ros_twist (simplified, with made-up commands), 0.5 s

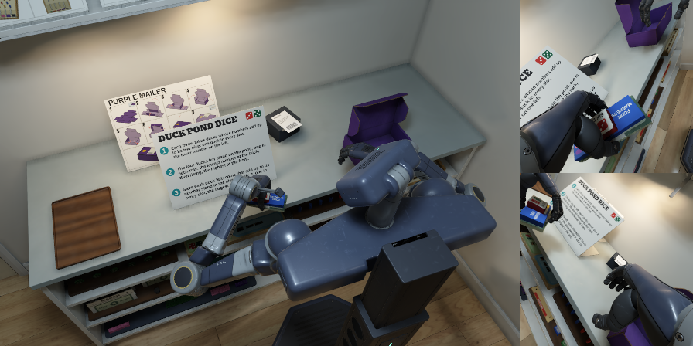R 406 -155 155, 20 13 -97, 83 51 24, 60, tips 15 9 124, 21 84 125, 4 84 125, -13 85 121, -27 87 109. L 397 172 121, -3 -10 -99, -85 52 -3, 60, tips 15 -9 124, 20 -84 125, 4 -84 125, -13 -84 122, -28 -80 109. Base. Camera -406 439 1290, 61 -19 -77, -31 -95 -1

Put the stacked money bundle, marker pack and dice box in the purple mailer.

right_twist: {linear: {x: -0.001, y: -0.001, z: 0.000}, angular: {x: 0.00, y: 0.00, z: 0.00}}
right_gripper: {position: 0.060}
right_thumb: {thumb_x: 0.000, thumb_y: 0.000, thumb_z: 0.000}
right_index: {index_x: 0.000, index_y: 0.000, index_z: 0.000}
right_middle: {middle_x: 0.000, middle_y: 0.000, middle_z: 0.000}
right_ring: {ring_x: 0.000, ring_y: 0.000, ring_z: 0.000}
right_little: {little_x: 0.000, little_y: 0.000, little_z: 0.000}
left_twist: {linear: {x: 0.000, y: -0.001, z: 0.000}, angular: {x: 0.00, y: 0.00, z: 0.00}}
left_gripper: {position: 0.045}
left_thumb: {thumb_x: -0.002, thumb_y: 0.000, thumb_z: 0.000}
left_index: {index_x: 0.002, index_y: 0.000, index_z: 0.002}
left_middle: {middle_x: 0.000, middle_y: 0.000, middle_z: 0.000}
left_ring: {ring_x: 0.001, ring_y: 0.002, ring_z: 0.001}
left_little: {little_x: 0.000, little_y: 0.000, little_z: 0.000}
cmd_vel: {linear: {x: 0.013, y: -0.280}, angular: {z: 0.046}}
